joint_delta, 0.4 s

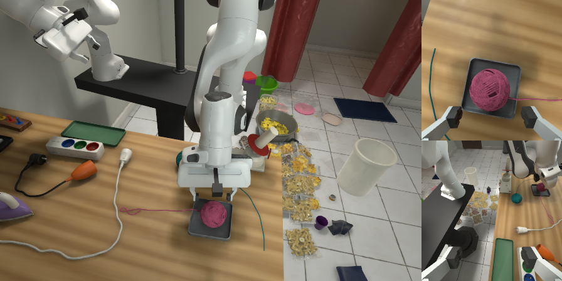R joints 24 -1 0 121 58 67 72, 509 -15 1120, -23 76 -61, 96 27 -3, 80. L joints -9 30 -3 116 -17 8 -154, 728 484 886, 42 16 -89, 36 -93 0, 80. Camera 1142 573 1482, -71 -19 -67, -31 95 7

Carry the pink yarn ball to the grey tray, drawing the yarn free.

R500500500500500499500500 L483404525544506557489500
